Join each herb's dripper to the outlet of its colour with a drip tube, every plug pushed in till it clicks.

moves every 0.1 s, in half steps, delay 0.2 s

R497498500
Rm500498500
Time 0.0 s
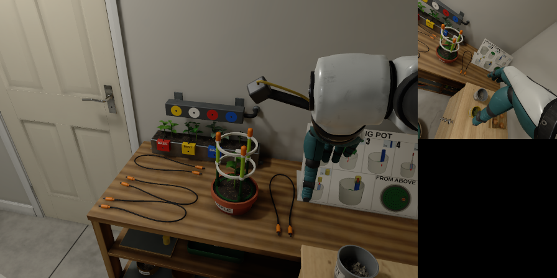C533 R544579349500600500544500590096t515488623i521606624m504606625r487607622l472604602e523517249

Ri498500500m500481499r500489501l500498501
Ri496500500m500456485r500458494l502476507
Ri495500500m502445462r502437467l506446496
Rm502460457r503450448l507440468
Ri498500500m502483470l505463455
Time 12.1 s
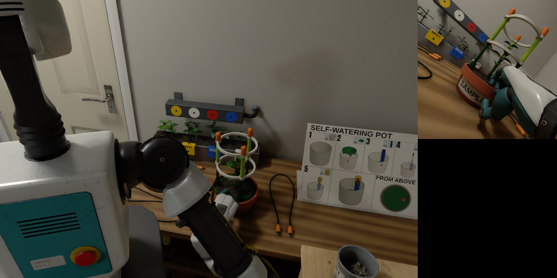C533 R514691438528571565527429565020t516522606i517572608m506544574r490540566l479539560e525641326

R493498484
R493498478
R492496472i500496498
R492496469i500493497
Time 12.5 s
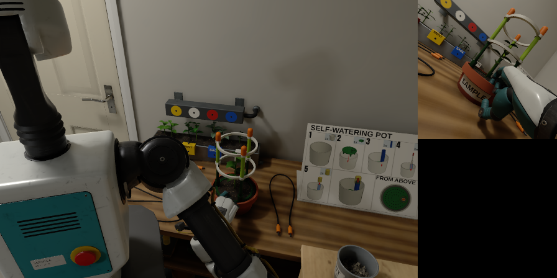C533 R513692436527571565527429565022t516522606i516575609m506544574r490540566l479539560e525640325

R492494469i501490496
R492494472i501488495
R492496475i502488494
Ri502487494
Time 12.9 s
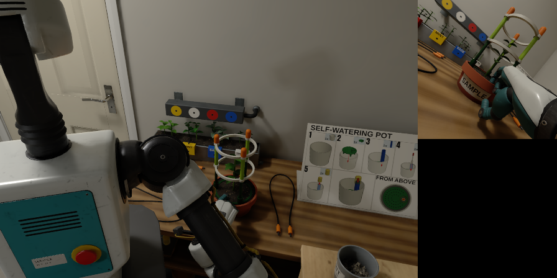C533 R512692432527571565527430566024t516522606i515579610m506544574r490540566l479539560e525638321

R498496493i502487494
R498496499i502488494
hold
Ri501492496
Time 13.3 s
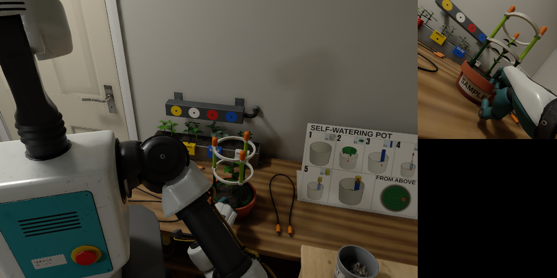C533 R512691429527571565527430566021t516522606i516573608m506544574r490540566l479539560e524637320

hold
hold
Ri501495498
R497496497t501505500i500498500
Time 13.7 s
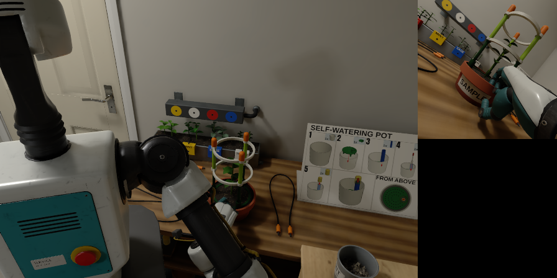C533 R512691429527571565527429566019t516522606i517569606m506543574r490540566l479539560e524637320

R497482497i500501501
R498466496501502498500i500501501
R500454487499506492500t500500499i500498500
R508454478497512485500t501509496i502489496m500500498r500500498l500500498
R523462461492522469500t500501500i500496501m500500499r499500500l501500500
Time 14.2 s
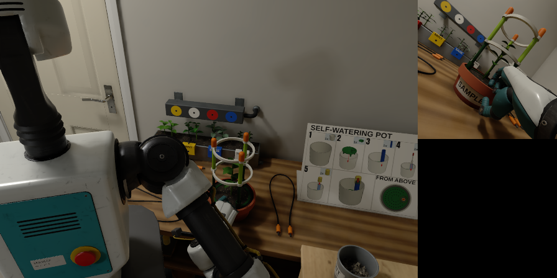C533 R512688428527571565527429565015t517527606i517569607m506543574r490540566l479539560e526635319

R539470452485528459500t501508498i501493498m500500499r500500499l500500499
R554476452478528452500t500497502i499503502m500500501r500500501l500500501
R568480458471528451500
R576486470465524452500i499504502
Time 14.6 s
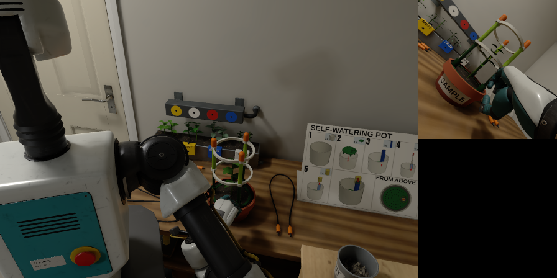C533 R518680420550567555522428566007t518531605i518563606m506543573r490540565l479539559e523633313

R579492481460520455500
R582498491455518457500
R581502501453516460500
R581502506449514461500
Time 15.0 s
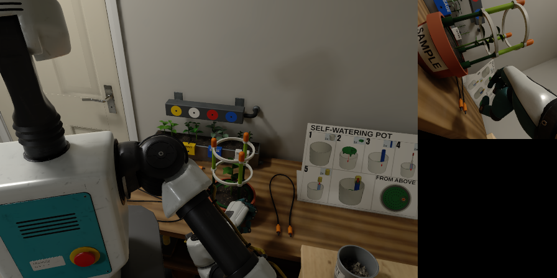C533 R535677412578555529512441580011t518529606i517566608m506543574r490540566l478539559e529628316

R579504509447512463500
R577506511445512466500
R576508513445512469500
R577508511442514472500
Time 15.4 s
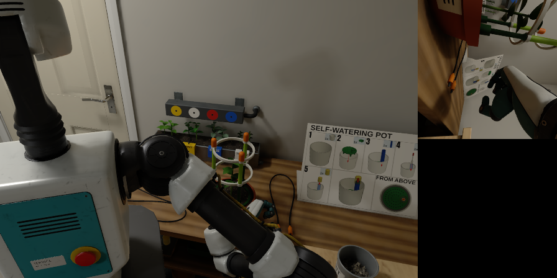C533 R553677411593536503508471595011t518529606i517566608m506543574r490540566l478539559e541623329

R580508511443516475500
R580508511442516479500
R582508509442518482500
R583506508442522487500
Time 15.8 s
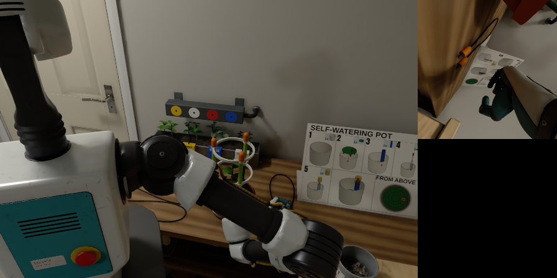C533 R571679412598513482516511598011t518529606i517566608m506543574r490540566l478539559e549619341

R583504508443526493500
R579500509443528502500
R573498513446530511500
R564494518451532521500
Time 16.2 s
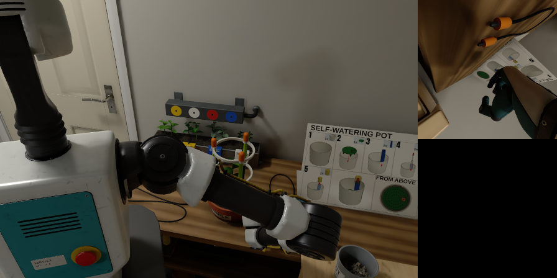C533 R589680412594493466534548581011t518529606i517566608m506543574r490540566l478539559e551618352

R551492523456532530500
R535490527461530540500
R518490528468526546500
R501490530476520553500
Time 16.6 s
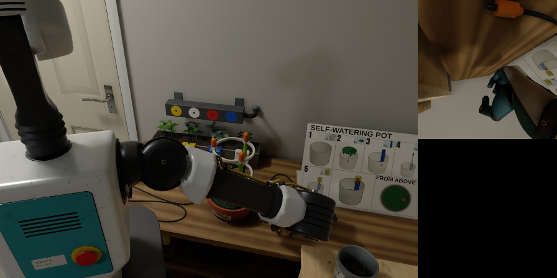C533 R603679414585489448540578548011t518529606i517566608m506543574r490540566l478539559e552619364

R488492529479516558500
R478492529485512561500
R468494528489508565500
R459490526494502563500
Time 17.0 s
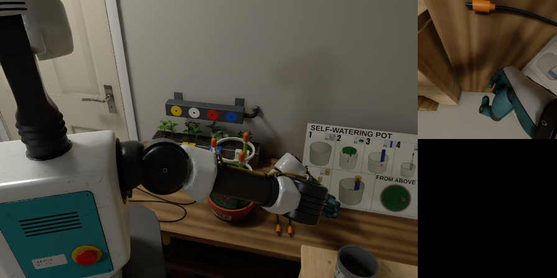C533 R605679420577507436512596526011t518529606i517566608m506543574r490540566l478539559e551619375

R452490522495500564500
R446488517495496564500
R442490516498494564500
R441492510501490564500
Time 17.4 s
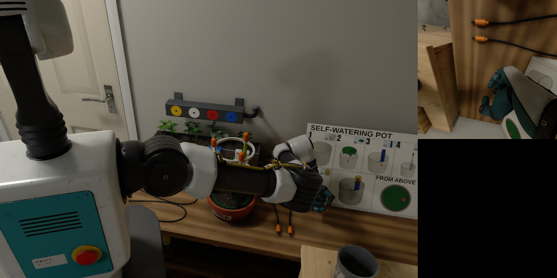C533 R597679426564537433468593520011t518529606i517566608m506543574r490540566l478539559e550617384

R438498505504488564500
R437504496506486561500
R436512492510486559500
R434522488516486558500
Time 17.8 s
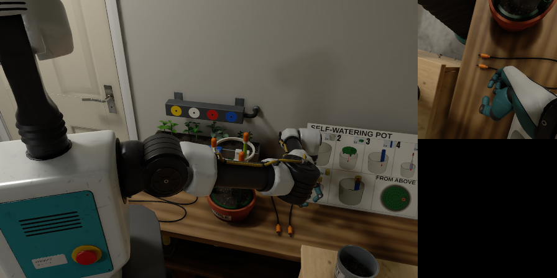C533 R584680429545563437427567516011t518529606i517566608m506543574r490540566l478539559e550615388

R434530485522488558500
R439534485525494551500
R446532486525500542500
R454530487522504532500
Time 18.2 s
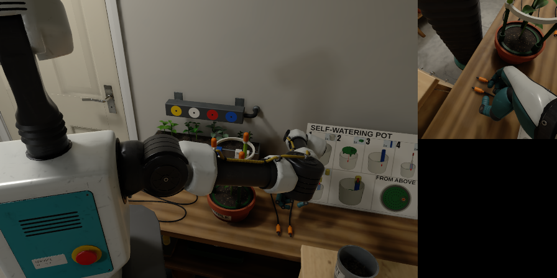C533 R569685429519584449405529512011t518529606i517566608m506543574r490540566l478539559e552611386

R465524489520506523500
R480512493512506513500
R491502495
hold
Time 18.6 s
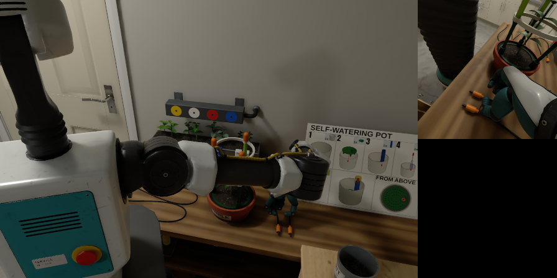C533 R559693427496594465401502515011t518529606i517566608m506543574r490540566l478539559e553608383

hold
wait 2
R495494496
R492492493
hold
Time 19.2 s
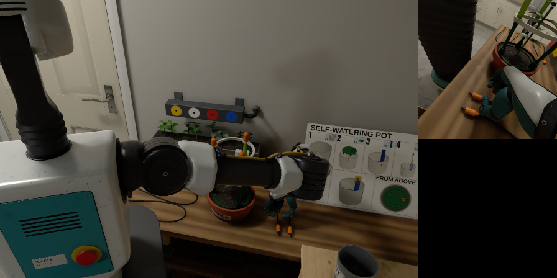C533 R558694427494594466401499517011t518529606i517566608m506543574r490540566l478539559e553608383

hold
hold
R500508497
R503522497
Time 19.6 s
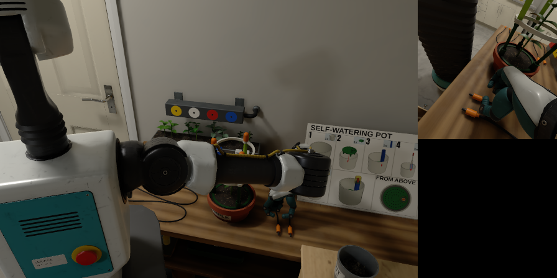C533 R558693427494594466401500517011t518529606i517566608m506543574r490540566l478539559e554606383

R503532497
R501532498
R498528499
R497522497
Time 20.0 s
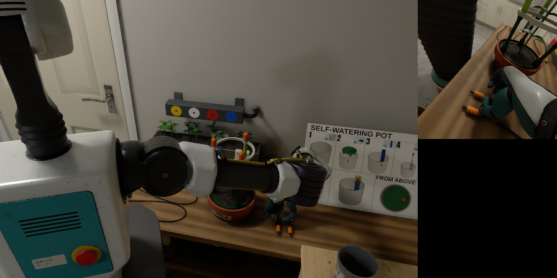C533 R559698426494594466401499517011t518529606i517566608m506543574r490540566l478539559e552614382

R497516497
R496510499
R496504499
hold
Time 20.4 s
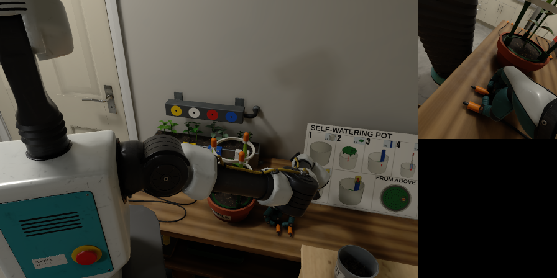C533 R559704426494594466401499517011t518529606i517566608m506543574r490540566l478539559e548622384

hold
Rt499505500i500495500
Ri501495500
Ri501495500
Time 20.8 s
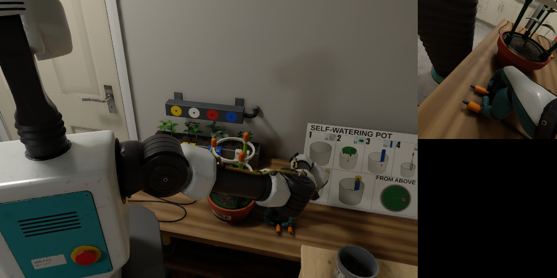C533 R559704427494594466401500517011t518529606i517566608m506543574r490540566l478539559e548623384

Ri501495500
Rt500502500i500495500
Rt500502500i500495500
Rt500503500i500495500
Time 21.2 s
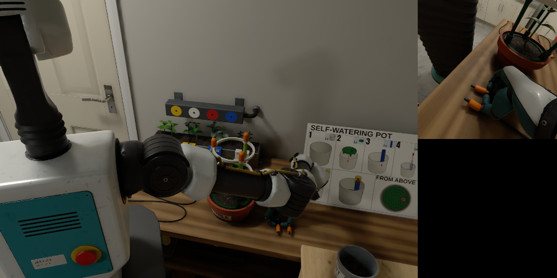C533 R559704427495594466401500516004t517533606i518560608m506543574r490540566l478539559e548622384

Rt500503500i501495499
Rt501501499i501497498
Rt501504498i501495497m500500498r500500498l501500498
Rt501506497i501493496m500500497r500500497
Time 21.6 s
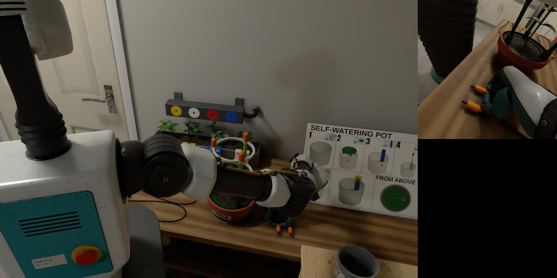C533 R559705427494594466401500517000t517535607i519555609m506543574r490540566l478539559e547623384

Rt500504498i500496498m500500497r500500497l501500497
Rt500502499i500497499m500500497r500500497
Rm500500497r500500497l500500498
Rt500503499m500500497l500500498
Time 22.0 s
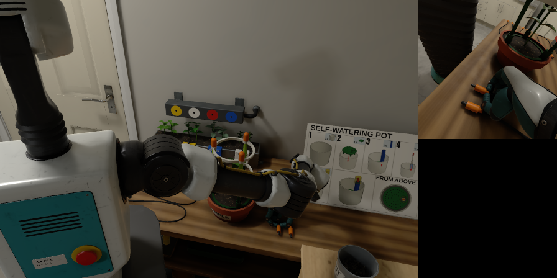C533 R559705426494594466401499517000t518536606i519554607m506543571r490540563l479539557e547623384

Rr500501498l500501498
hold
hold
R498494499
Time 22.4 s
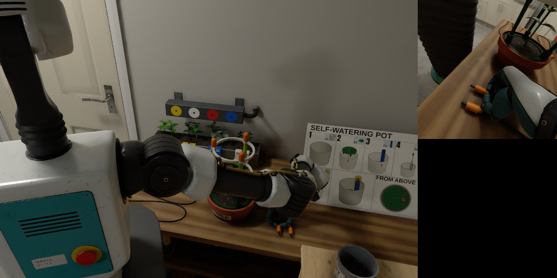C533 R559705426494594466401499517000t517535606i519554608m506543568r490540560l479540554e547623384

hold
hold
hold
R496480499t501504498i501496498r499501500
